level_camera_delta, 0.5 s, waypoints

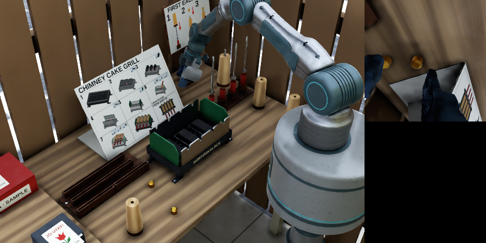R -2 1239 1703, -29 96 -4, 11 -1 -99, 56. Base. Camera 1325, 0 65 76, 100 0 0

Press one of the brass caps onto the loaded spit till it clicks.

R491525500501497501500 B500500500
